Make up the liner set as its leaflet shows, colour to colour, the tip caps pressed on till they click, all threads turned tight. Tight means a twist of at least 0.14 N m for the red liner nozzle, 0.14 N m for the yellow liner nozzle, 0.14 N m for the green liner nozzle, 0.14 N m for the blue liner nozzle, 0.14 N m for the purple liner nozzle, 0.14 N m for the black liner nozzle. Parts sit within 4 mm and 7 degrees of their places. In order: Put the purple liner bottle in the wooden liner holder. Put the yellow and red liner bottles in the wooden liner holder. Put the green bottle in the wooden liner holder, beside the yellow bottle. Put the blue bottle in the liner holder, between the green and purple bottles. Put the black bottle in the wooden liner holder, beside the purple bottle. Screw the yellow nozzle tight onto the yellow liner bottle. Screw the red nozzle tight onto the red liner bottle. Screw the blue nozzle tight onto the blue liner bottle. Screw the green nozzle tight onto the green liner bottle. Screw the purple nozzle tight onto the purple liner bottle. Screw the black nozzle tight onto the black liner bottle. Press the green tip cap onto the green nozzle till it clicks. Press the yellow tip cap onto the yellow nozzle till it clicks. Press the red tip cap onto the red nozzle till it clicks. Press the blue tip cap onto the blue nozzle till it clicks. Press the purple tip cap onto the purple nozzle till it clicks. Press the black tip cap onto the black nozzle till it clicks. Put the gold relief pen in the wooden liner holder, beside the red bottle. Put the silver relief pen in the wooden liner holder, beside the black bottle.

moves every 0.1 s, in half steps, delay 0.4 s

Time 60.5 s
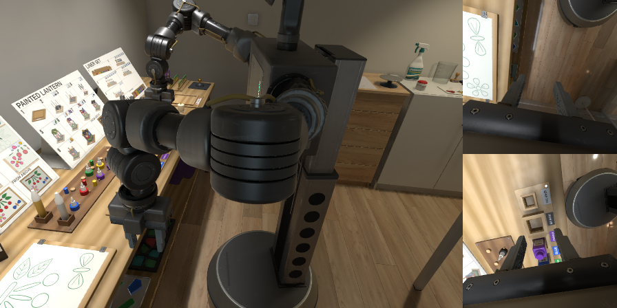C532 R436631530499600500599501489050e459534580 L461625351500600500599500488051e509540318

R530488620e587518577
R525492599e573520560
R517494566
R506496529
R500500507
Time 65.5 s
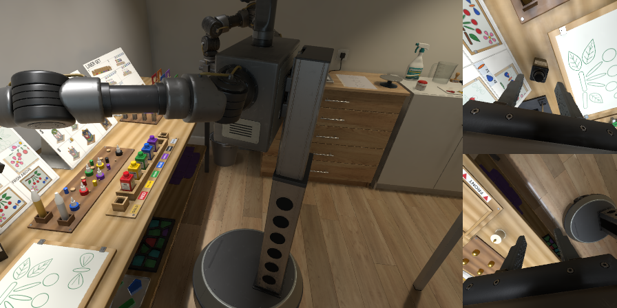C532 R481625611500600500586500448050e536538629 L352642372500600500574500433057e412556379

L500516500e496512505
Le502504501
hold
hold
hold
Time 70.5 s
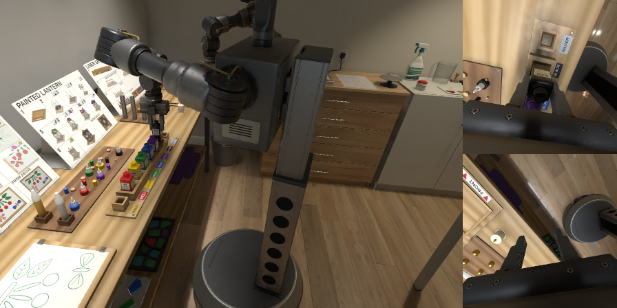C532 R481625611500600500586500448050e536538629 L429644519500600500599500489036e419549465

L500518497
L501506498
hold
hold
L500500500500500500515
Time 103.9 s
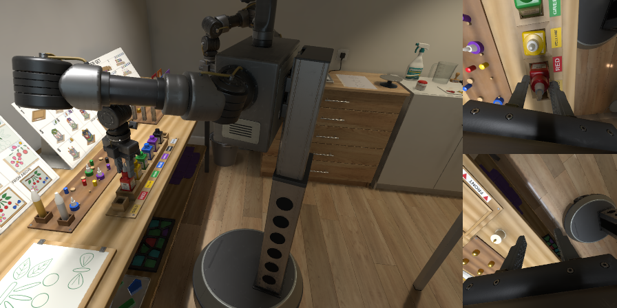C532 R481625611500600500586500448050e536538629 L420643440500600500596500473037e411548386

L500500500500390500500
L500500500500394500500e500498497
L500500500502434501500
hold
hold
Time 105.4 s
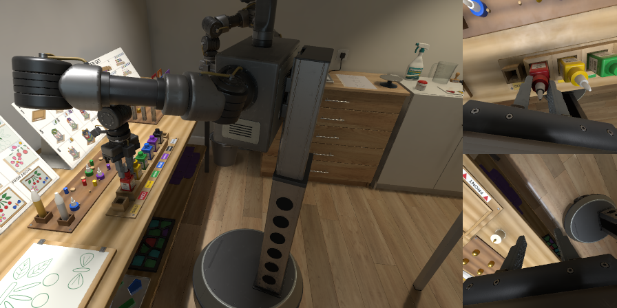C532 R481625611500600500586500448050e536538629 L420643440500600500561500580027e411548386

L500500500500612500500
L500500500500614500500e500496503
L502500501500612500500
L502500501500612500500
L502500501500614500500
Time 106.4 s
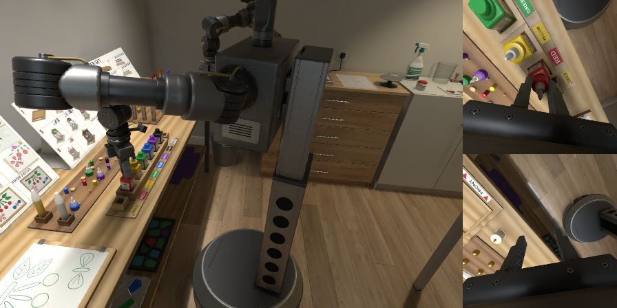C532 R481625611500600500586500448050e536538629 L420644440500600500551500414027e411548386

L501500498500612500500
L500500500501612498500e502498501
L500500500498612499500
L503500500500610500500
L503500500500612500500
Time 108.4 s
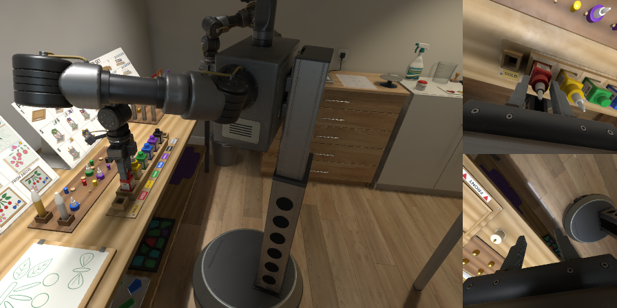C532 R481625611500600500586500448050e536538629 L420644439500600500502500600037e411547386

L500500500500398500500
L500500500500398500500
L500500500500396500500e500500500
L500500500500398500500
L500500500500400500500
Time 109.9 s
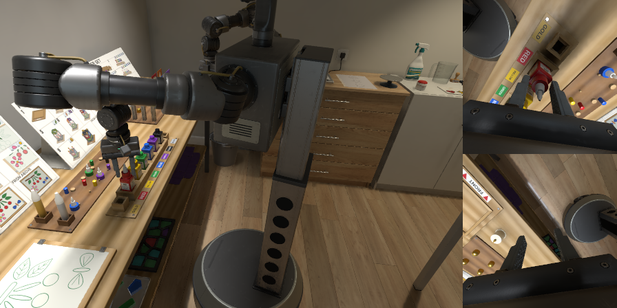C532 R481625611500600500586500448050e536538629 L420644440500600500404500470035e411548386

L500500500500538500500
L500500500500572500500
L500500500502588501500e502496501
L500500500502592501500
L500500500500592500500
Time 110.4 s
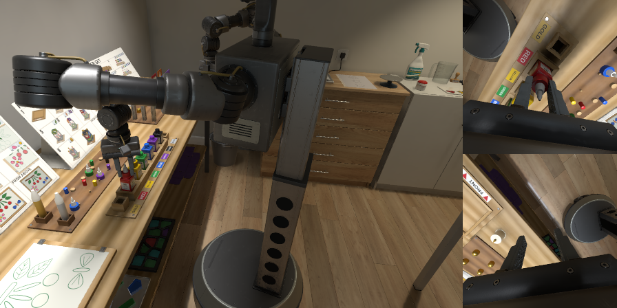C532 R481625611500600500586500448050e536538629 L420644440500600500402500482027e411548386

L500500500500584500500
L500500500500554500500
hold
hold
hold
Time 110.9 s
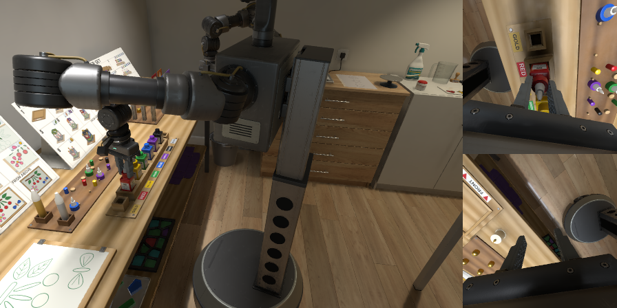C532 R481625611500600500586500448050e536538629 L420644440500600500419500559027e411548387

hold
hold
L501500498
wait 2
L501500498500530500500
L501500498500558500500e500494503
L501500498500562500500
L503500500500550500500
L503500500498530499500
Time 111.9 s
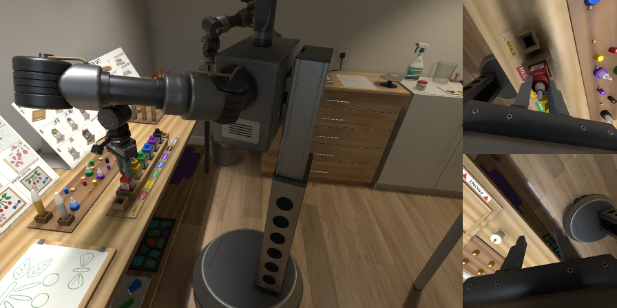C532 R481625611500600500586500448050e536538629 L420644440500600500430500571027e411548386

hold
L501500498500504500500
hold
hold
L501500498500502500511
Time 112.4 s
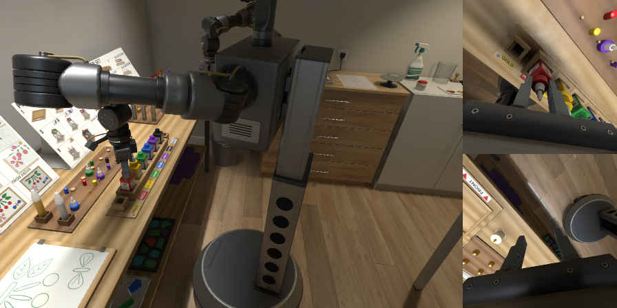C532 R481625611500600500586500448050e536538629 L420644440500600500459500591027e411548387

hold
hold
hold
L500496500500496500500
L499484502500470500500
L500470500500438500500
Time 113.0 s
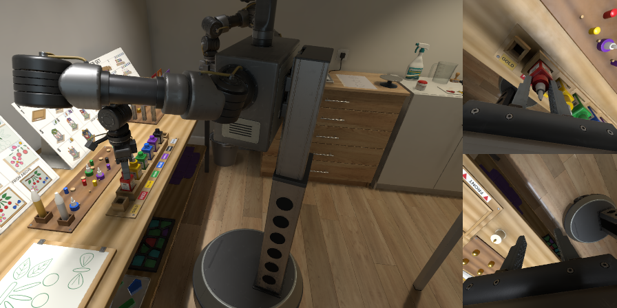C532 R481625611500600500586500448050e536538629 L420644439500600500460500592038e411548386

L500456500500410500500e509468494
L500448500500394500500e512460494
L495450496500388500500e514462491
L487458493500386500500e514470483
L467478484500384500500e513488475
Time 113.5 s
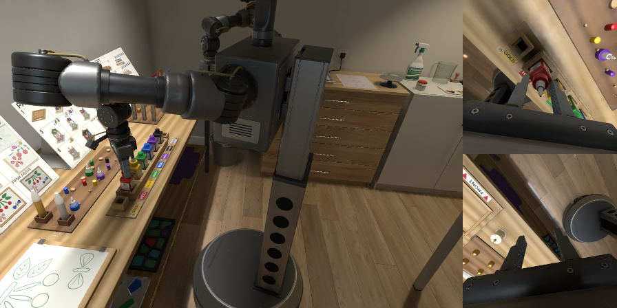C532 R481625611500600500586500448050e536538629 L420640439500600500433500575038e412544385

L447500474500384500500e509508470
L439520468500386500500e504524474
L437530467500384500503e502530477
L437536467500382500500e501530481
L439538468500386500500e499532487
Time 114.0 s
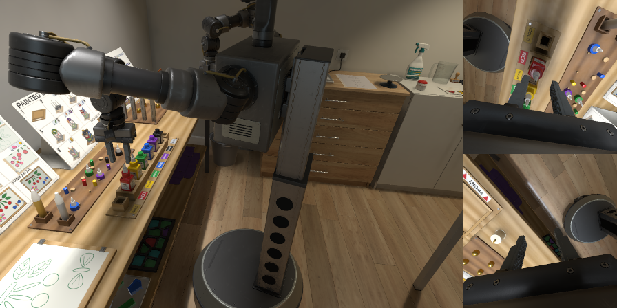C532 R481625612500600500586500448050e536538629 L415630437500600500402500479038e416539380

L439540468499386502500e498532489
L441540470499386502500e496532495
L439540468500384503500e497532493
L441538470500388503500e496534499
L448534473499400502500e496530499
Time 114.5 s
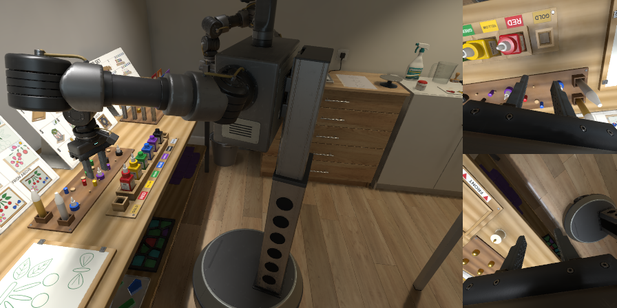C532 R481625611500600500586500448050e536538629 L399639429501600500471500404041e416547375

L460526481500422500500e496520502
L477514488500456500500e496514505
L494504495499484502500e499506502
L500500500
hold
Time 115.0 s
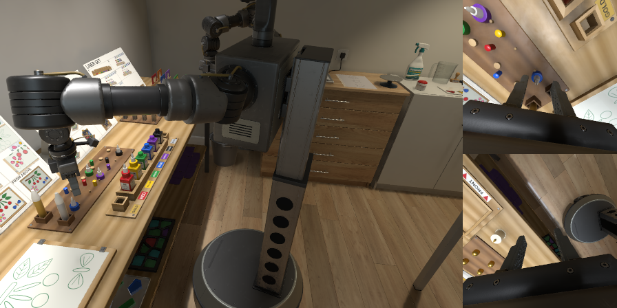C532 R481625611500600500586500448050e536538629 L384649421500600500564500423041e414555375

L500502500
L500514500
L500530500
L500548500
L500556500
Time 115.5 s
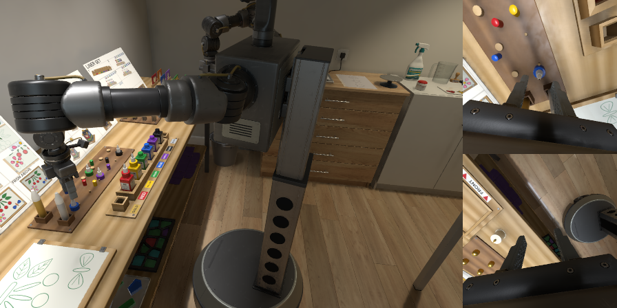C532 R481625611500600500586500448050e536538629 L382650420500600500574500433041e414555375

L500552500
L500540500500500500474
L500522500
hold
hold
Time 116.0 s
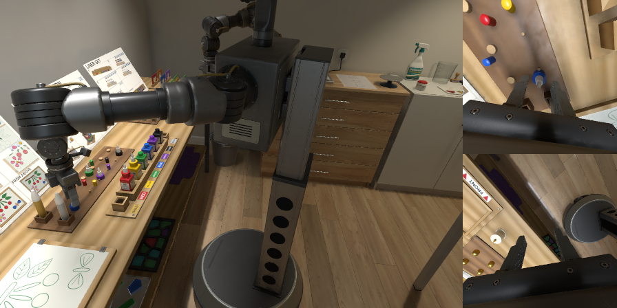C532 R481625611500600500586500448050e536538629 L382661420500600500574500432041e413562377

L500496500
L500476500
L504456505500496500500
L521444532500480500500e499464502
L543442563500462500500
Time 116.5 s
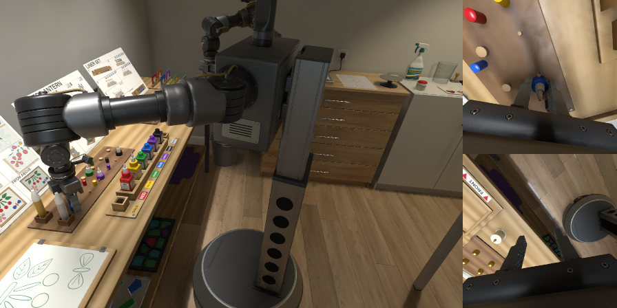C532 R481625611500600500586500448050e536538629 L382665420500600500574500432027e413564378

L559450589500448500500
L565462601501440498500
L567468605501436498500e477476572
L569468603500434497500e477464590
L570466605501434498500e483452596
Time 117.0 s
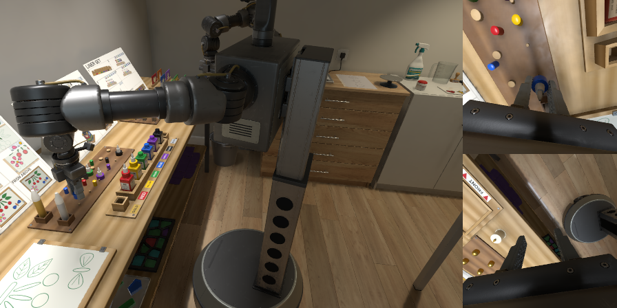C532 R481625611500600500586500448050e536538629 L388652429499600500585501448027e412557381

L570466605501434498500e488458602
L570468605501436498500e493470606
L567472605501436498500e500472613
L569476603501436498500e507468613
L566482599500438500500e511480609
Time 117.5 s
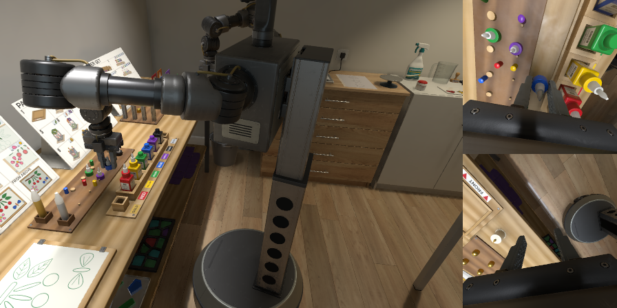C532 R481625611500600500586500448050e536538629 L404644454499600500600501499027e407550399

L549500572500454500500e509506583
L530516544501472498500e503516547
L510516517
hold
hold
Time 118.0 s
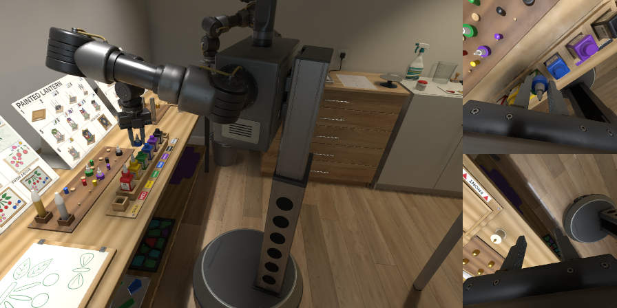C532 R481625612500600500586500448050e536538629 L423637484499600500582501558027e408543432

hold
L502504501
L501508498
L500512497
L500514497
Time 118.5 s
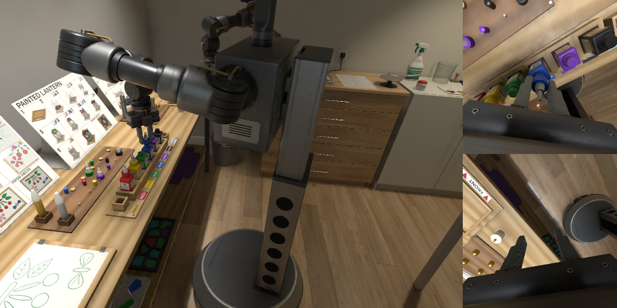C532 R481625611500600500586500448050e536538629 L426640487500600500577500564027e408545435

L500510500
L500506500500506500500
L500504500499544502500
L501502498500586500500
L501502498500606500500e504486505
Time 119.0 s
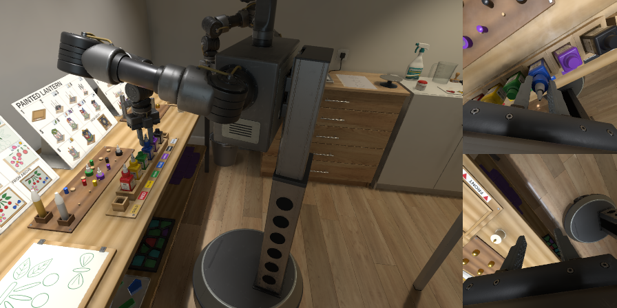C532 R481625611500600500586500448050e536538629 L426642487500600500577500564027e408547435

L501502498500610500500
L501502498500610500500
L501502498500610500500e505486506
L501502498498610499500
L501502498497612500500
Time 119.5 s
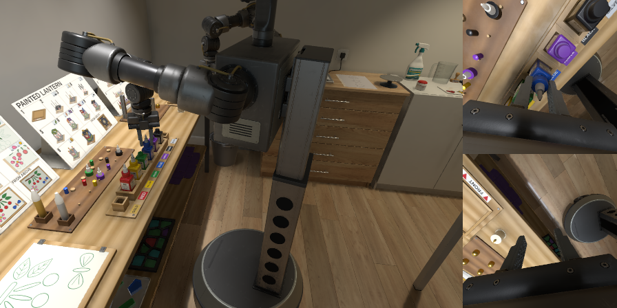C532 R481625611500600500586500448050e536538629 L426643487500600500600500508027e409545436

L501502498500612500500
L501502498500610500500e505484506
L501502498500608500500
L501502498500610500500
L500502500500610500500e507486510
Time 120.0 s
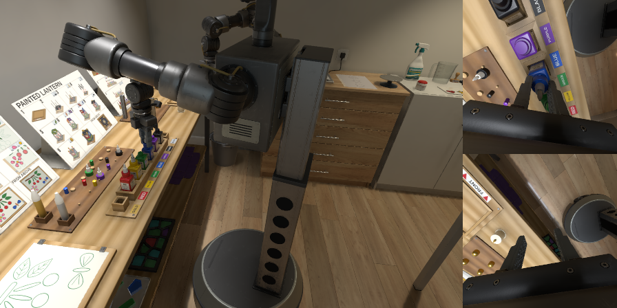C532 R481625611500600500586500448050e536538629 L426643487500600500567500425027e410542437

L500502500498610499500
L501502498498610499500
L501502498500610500500
L501502498500610500500e507484507
L501502498500610500500
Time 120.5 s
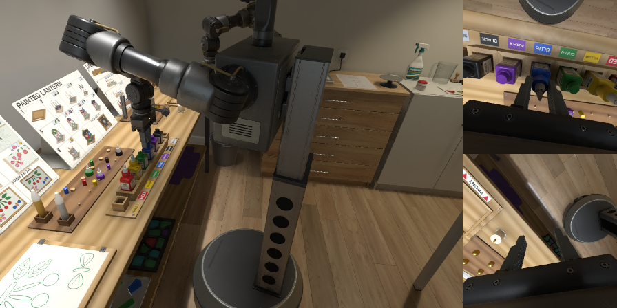C532 R481625611500600500586500448050e536538629 L426643487500600500463500407027e411537440

L500502500500608500500
L500502500500610500500e507486510
L500502500500608500500e500500500
L500502500500608500500
L501502498498608499500
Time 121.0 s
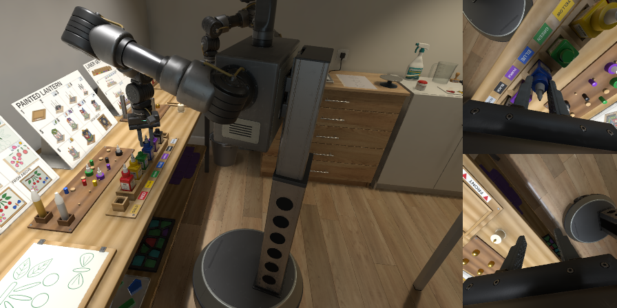C532 R481625611500600500586500448050e536538629 L426643487499600500401499484027e413534442

L501502498498612499500
L501502498500610500500e495510494
L501502498500608500500
L500502500498610499500
L500502500498604499500
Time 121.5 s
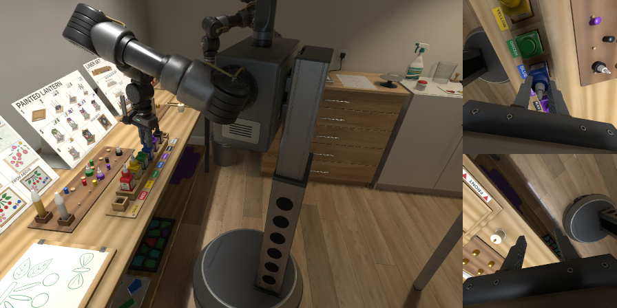C532 R481625611500600500586500448050e536538629 L426643487500600500434500575027e414532443

L501502498500566500500
L501502498500522500500
hold
hold
L500500500500500500500
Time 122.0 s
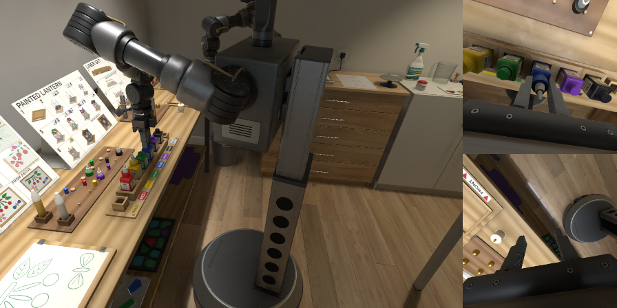C532 R481625611500600500586500448050e536538629 L426643487500600500523500597027e414532443

hold
hold
hold
L500500500500500500510
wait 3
L500500500500482500500
